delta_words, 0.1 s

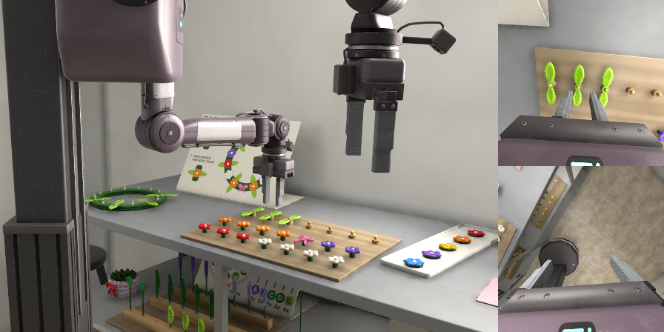R 153 108 671, -1 100 1, 8 1 -100, 110. L 70 366 1433, -1 100 1, 79 1 -61, 32. Base. Camera 434, 0 18 98, 100 -1 0

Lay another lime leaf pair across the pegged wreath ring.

R left 7 up 5 away 7 tipaway 0 L left 6 down 1 away 5 tipaway 0 B472529501
